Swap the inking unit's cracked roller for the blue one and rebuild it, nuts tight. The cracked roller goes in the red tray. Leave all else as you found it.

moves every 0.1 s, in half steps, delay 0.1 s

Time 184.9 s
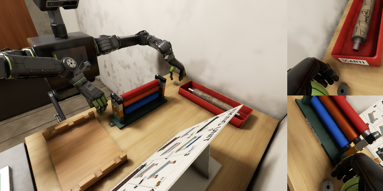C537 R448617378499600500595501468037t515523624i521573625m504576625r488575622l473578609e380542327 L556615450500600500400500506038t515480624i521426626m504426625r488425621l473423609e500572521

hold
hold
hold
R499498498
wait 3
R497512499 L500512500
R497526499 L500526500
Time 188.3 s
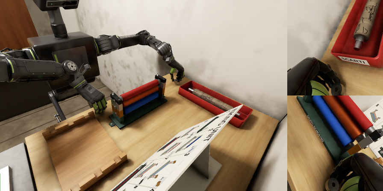C537 R448619378500600500595500470022t515529624i522566626m504564625r488561622l473563609e381544326 L556615449500600499400500496021t514470624i521433625m504434625r488438621l473436609e501571520

R498426501500488500500t502517495i499489497m501497499 L471436468502464499500t503475491i499516495m501509497
R497426499500488500500t502519494i499488496m501496498 L459438459500464500500t504471488i499518494m501510496e529448445
R499424498500486500500i499487496 L450438447500464500500t504468486i499520493m500511496e528434434
R502424499500486500500 L445438441502464499500t504468486i499521492m500512495r500502500l500502500
R512426493502484499500t503520493i499486495m500495498e474476510 L441440439503466501500t504469487
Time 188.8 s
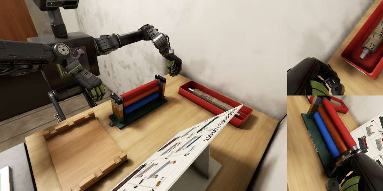C537 R448597378500600499598500482021t514529624i521566625m504564624r488561622l473563609e370533329 L545597437500600500408500460020t515469623i522433625m504434625r488439621l473437609e509555502

R525434488502482499500t503522492i499485495 L440440437501466502500t504470488i498521493e513434413
R542446481500482500500t503523492 L439440435500464500500t504472489i498519494m501511496e499418411
R554456477500480500500t504525491i500483494m500494498 L440440437500464500500t503475491i499517495m501510497e482404409
R556462474500480500500i500482494 L441440439500464500500t502478492i499515495m501509497e466400414
R556462474500480500500i499482494 L442440441500466500500t502481494i499514496m500508497e463416416
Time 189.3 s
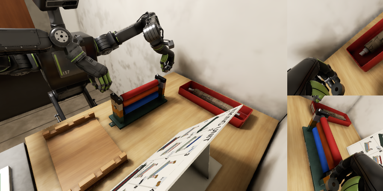C537 R458585373499600500600501498020t515530624i522566625m504564625r488561622l473563609e370531330 L531584422500600500424500435020t515469624i522433625m504435625r488440621l473438609e509538483

R549468477500480500500 L450454450500468500500t501484495i499512496m500507497e468444426
R542476481499484498500t503523492i498483495 L460474460500470500500t501485496i499511497e475464438
R527494487499490498500 L476502477500472500500t501485496m501506498e485484456
R515508494499494498500t503521493i499484495m501495498 L487520489500476500500t502480493i499513496m501507497e493494472
R504510500t503519494i500485495 L495518498498486501500t502477492i500514495e497498486
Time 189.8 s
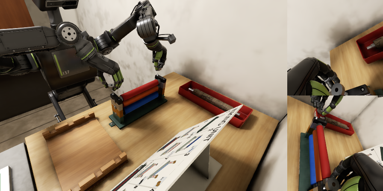C537 R470580368499600500599501513020t515530624i520567626m504564625r488561622l473563609e378535329 L521579411500600500447500415021t515471624i520434625m504435625r488440621l473438609e501524464

Rt503517495m501496499 Li500515495m500508497
Rt502517495i500486496 L496498502t503473490i499517495m500509497
Rt502517495i499487496m500497499 Lt503471488i499518494m501510496
Rt502517495
Rt502516495 Lt502474490
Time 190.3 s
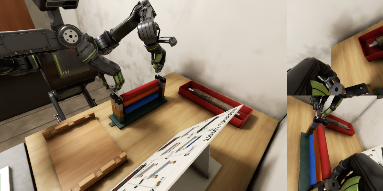C537 R470581368500600500599500513021t515529624i521566625m504564625r488561622l473563609e378535329 L521579411500600500449499414020t515469624i521433625m504435625r488440621l473438609e501523464

R496502497 L498500501t502476491i499517494m500509496
R496508497t502517495 L499506503t502478492i499516495m500508497
R496512497t502519494i499486495m500496498 L497512504t501480493i499513496
R496512497 L496512502t501482495i499512497m501507498
R497512499t502520493i499485495 L498510501t501483495
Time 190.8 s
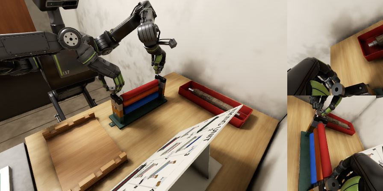C537 R470583367500600500599500513021t515529624i521566625m504564624r488561622l473563609e378536329 L521582412500600500449499414020t515470624i521433625m504435625r488440621l473438609e502524464

R496512502t503524491i499483494m501495498 L498510501t501484495m501506498
R496508502500508500500t503527490i499481494m501494498 L496508502500508500500t501485496i500510497
R496504502500524500500t504528489 L496506502500522500500t501486496m500505498
R497504504501546502500t504529489i500480493m500493498 L497504504501546502500t501481494i500513496m500506498
R498504505501572502500t504527489 L497504504501574502500t501477492i499514496m500506498
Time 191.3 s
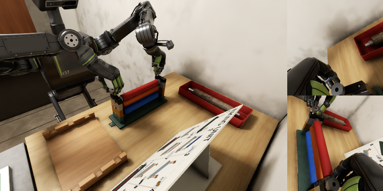C537 R470585367500600500600500495020t515531624i521566625m504564625r488561622l473563609e378533330 L521583412500600500435500424021t516471624i521434625m504435625r488440621l473438609e503525467

R498504505499590503500t504526490 L496498502498592501500t502475491i499516495m501508497e506510572
R499502503498602501500t503522492i499483494m501494497 L497496504498602501500
R499498503497610499500t503519493i498485495m501495498e565440585 L497498504500608500500
R501498502500614500500t503516495i498487496m501497499 L496498502500612500500t501476491e520574603
R501500502500614500500t503515495 L496496502498614501500t501477492
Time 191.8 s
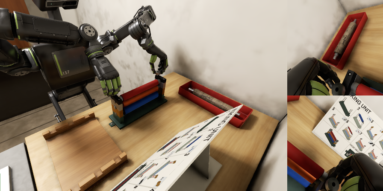C537 R470585368499600500564500423020t515530624i521566625m504564624r488561622l473563609e388521344 L521583412500600500400500498020t516470624i521434625m504436625r488440621l473438609e505530485

R500500500500612500500t504518495i499486496e579504568 L496496502498612501500t500478492i499515495
R500500500500610500500t504522493i499484495m500495498e584544536 L496498502500608500500t500479493m500507498
R500500500502604499500t505527490i499482494m500494498e583576509 L497498502501604502500t500480494i499514496
R499500498502600499500t505526491e572572510 L497496502499600503500t500481494
R499500498500576500500t506524491i499483494 L497496504498576501500t500482494
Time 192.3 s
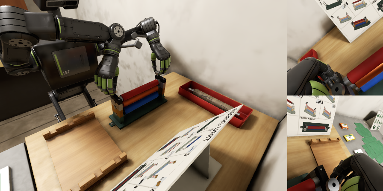C537 R471585368500600500469500405020t514530624i521566625m504564624r488561622l473563609e409526358 L521583413500600500444500583021t516470624i521433625m504435625r488440621l473438609e506550506

R498500501500544500500t505523492e522510524 L496496505498544501500t500484495i500512497m501506497
R497500499502518499500t505522493i499484495m501495498 L496496505501518502500t499486496i500511497
Rt505521493m501496498 L495496503501506502500i499513496
Rt505520494i500485496 Lt500485495i499514496m501508497
Rt504519494m500497499 Lt501482494i499516495
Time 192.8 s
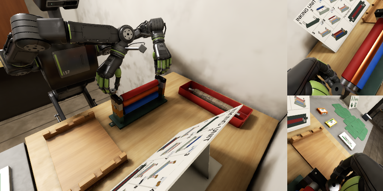C537 R471585368499600499443499418020t515529624i520566625m504564624r488561622l473563609e415530362 L521583413501600499471501596021t515470624i521433625m504434625r488440621l473438609e506555509

Rt504517495i500487496 Lt501483495i500514496m500508497
Rt502508498i499494498m500499499 Lt500492498i500506499m500504499
Rt500499500i499500500m500501500 Lt500501500i500499500m500499500
Rt500498500i499503500m500503500r500503500l500503500 Lt500503500i499497500m500497500r500497500l500497500
Rt500496500i500504500m500504500r500505500l500505500 Lt500505500i499496500m500496500r500495500l500495500
R498500501t500496500i500504500m500504500r500505500l500505500 Lt500505500m500497500r500495500l500495500
Rt500496500i500502500r500506500l500506500 Lt500503500
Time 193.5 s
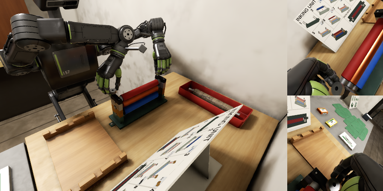C537 R471586368500600500443500418029t514525624i521570625m504568624r488565622l473568609e415530361 L521583414500600499471501596030t515474624i520428626m504429626r488436621l473433609e506555509

Rr500506500l500505500 Lt500503500i500501500r500494500l500494500
Ri500499500m500501501l500504500 Lr500494500l500494500
R497498499500490500500 L497498499500488500500
R496498500500474500500t501500500e494504485 L498500496500472500500i501501499
R495498498500448500500 L498498496502446499500
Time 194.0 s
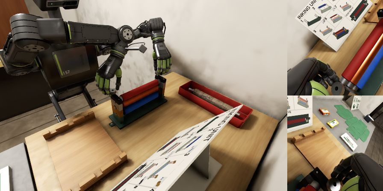C537 R471586368499600500448499415033t514523624i521570625m504570625r488571622l473573609e415530361 L521583413500600500465500594033t515477624i520429626m504429626r488429621l473427609e506555509

R495498498500420500500 L496498497502420499500
R495496498500402500500e446478457 L496496497499404498500e503450464
R496496500500394500500 L498498496499394498500
R496496500502390499500 L498496496499388498500
R495498498502388499500 L498498496502386499500e497422403
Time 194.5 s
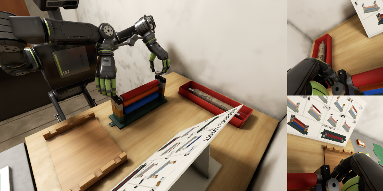C537 R470586368499600500536500407032t515523624i521570625m504570625r488571622l473573609e400528346 L521583413500600499405500530033t515477624i521429625m504429626r488429621l473427609e507541496

R495498498500386500500 L499498498502384499500
R495496498500386500500 L499498498502384499500
R497496499500390500500 L499500498500388500500e490462400
R497498499502396499500 L499500498500394500500
R497498499502408499500t500505500i500495500m500495500r500494500l500495500 L497498499502408499500t500495500i500504500m500506499r500505500l499505500e487480427
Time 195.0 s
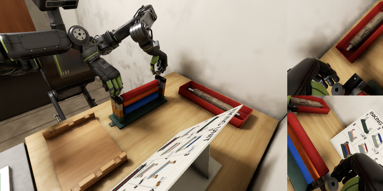C537 R470585368499600499596501473032t515523624i521570625m504570625r488571622l473573609e385537331 L521583412500600499419499441033t515477624i521429625m504429626r488429621l473427609e505529475

R496498497502438499500i500499500 L496500497502438499500
R497498499500472500500 L499496498499472498500m500505500r500504500l500505500
R496498502500504500500t500505499i500495499m500499499r500496500l500495500 L496498502498504501500t501495499m500501500r500503500l500503500
R497500504500532500500t502523492i500484496m501495498 L495498503498534501500t503476491i499512496m500507497
R497500504500566500500t505540480i499475491m501489495 L495498503500568500500t506457477i499524491m501513494e502500545
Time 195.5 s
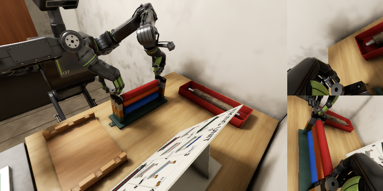C537 R470585368499600500600501500022t514530623i521568625m504565625r488563622l473565609e381544326 L521584412500600500438499421022t516470623i521432625m504433625r488435621l472433609e504526467

R499498503500592500500t507544474i499472488m501487494 L497496504500592500500t504460479
R499498503500606500500t507541477i499473489m500488495 L498496505500604500500t503465483r500502500l500502500
R504498503500612500500t507538480m500487495r500498500l499498500 L500496504498610501500t503463481i498525491m501514495e510538600
R504500503500614500500t506531486i498477493m500489497 L500496504499614503500t503464481i498524491m501513495
R503500501500614500500t506526489i499481494m501493498 L500496504500614500500t502466483i498521493
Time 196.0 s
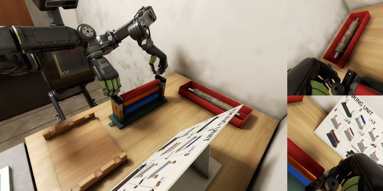C537 R470585368500600500559500419019t513532623i521567625m503564625r488561622l472563609e395530340 L520584412499600500400499504019t517467623i523433625m504434625r488437621l472435609e506534489

R504500498500612500500t505519493i499485496m501495498e576480579 L501496502500612500500t501472488i497517495m501510497
R504502498499610503500t505512497i499490497m501497499 L501496502498608501500t499479492i497514496m501508498
R502502499501608502500t505507499i499493499m500499500 L501496502499606503500t498485495i498510497m501506498e495566565
R502502499500602500500t505505499i499495499 L501496502499602503500t497491497i498508498m501505498
R502502499500582500500t502503500i500497500m500499500 L498496501498582501500t499495499i499504499m500503499
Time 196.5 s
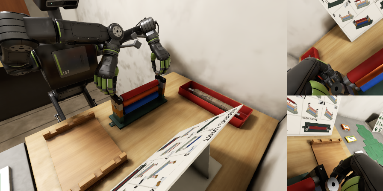C537 R470585368500600499464499407022t514529624i521567626m504565625r488561622l472562609e412529358 L521583413500600501449499586021t516469623i522432625m504433625r488438621l472435609e506552507

R502502499500550500500t500501500i501500500e526508531 L499496503497550499500t501499500i501500500m500501500
R499502498503514501500t500499500i500502500m500502500r500502500l500502500 L499496503498514501500t501501500i501498500m500498500r500498500l500498500
R497500499503484501500t500497499i500504499m500504499r500505500l500505500e496504493 L497496499498484501500t500503499i500496500m500496500r500495500l500495500
R497500499502454499500t501495499i500505499m500505499r500511500l500510500 L496498497500454500500t500504500i499496500m500495500r500495500l500495500e497482495
R496498500502426499500t502495500i500502500m500504500r500509500 L496498497502426499500t500503500m500497500
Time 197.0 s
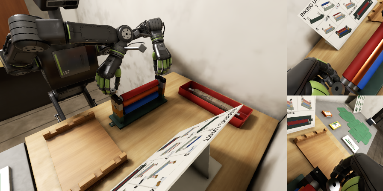C537 R471586368499600500453499412028t513526624i521570625m504568625r488564622l472566609e415530360 L521583413500600499459501591027t517471623i523428625m503430625r488434621l472432609e506554509

R496496500500406500500t502497501 L496496497502406499500t499504500i500501500m501500500r500496500l500495500e508462461
R495496498500394500500r500501500e439484447 L496498497500394500500t499504501i499503500r500496500l500496500
R496496500500390500500 L498498496499390498500t498503501
R496498500500388500500t500501500e430522422 L500496496501386497500i499501500
R495498498502388499500 L498498496502384499500e495426395
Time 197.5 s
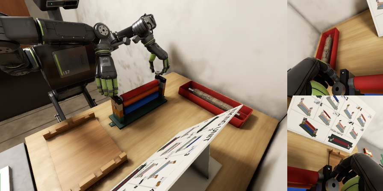C537 R470586368499600499551500414034t515522624i521571626m504571625r488571622l472573609e397529343 L521583413500600499401500514032t515477624i521430625m504429626r488429621l473427609e507538492

R495498496502388499500 L498500496502384499500e487436393
R495498498500388500500 L499498498502388499500
R496498500500394500500 L498498501502394499500e489474410
R497496499500404500500t500504500i500495500m500496500r500495500l500495500 L498500501500402500500t500495500i500505500m500505500r500504500l500505500e487478423
R499498498502432499500t500505500r500494500 L499500498500430500500r500505500
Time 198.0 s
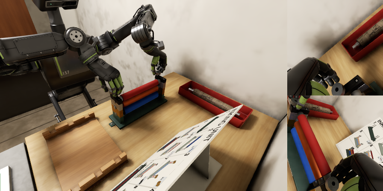C537 R470585368499600499600501495032t515524624i521571626m504570625r488570622l472572609e381543327 L521584412500600500435500424030t515476624i521431625m504430626r488430621l472428609e504527468

R497498499502464499500i500499500m500495500 L498498496500464500500t500498500i500502500m500502500r500505500l500505500
R496498502500498500500t500503499i500496499m501500500r500496500l500496500 L497498499500500500500t501489497i500506498m500502498r500505500l500504500
R496498502500526500500t502520493i499487496m500496498 L495498503500528500500t503473489i499515495m500508496r500503500
R497500504501560502500t503530488i499481494m500493497 L496496505500560500500t505460479i499523491m500512495e501498543
R499498503500588500500t504532486i499479493m500491497 L496496505500588500500t506453470i499529487m501515494
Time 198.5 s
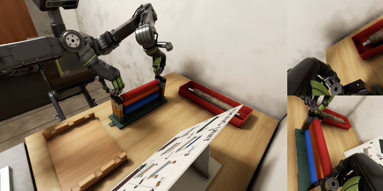C537 R470586368499600500600501497022t515530623i521568625m504566624r488564622l472565609e381545326 L521584412500600500436500423020t517468623i521433625m504433624r488436621l473434609e504527466

R499498503500604500500t505537482i499475491m501490496 L497494506498604501500t504455472
R501498502500612500500t505535483 L499494507498612501500t503457474i500530487m501516494r500503500l500503500e511536602
R503498501500614500500t506537482i497473490m501489496r500497500l500497500 L498494505500614500500t500462479i501526490m501514495
R502500499498614501500t508536483i496476491 L498496505500614500500t497467484i502522493m501510497
R502500499498612501500t509533485i495478492m500491497 L500496504500612500500t494475490i502518495m501507498e502576599
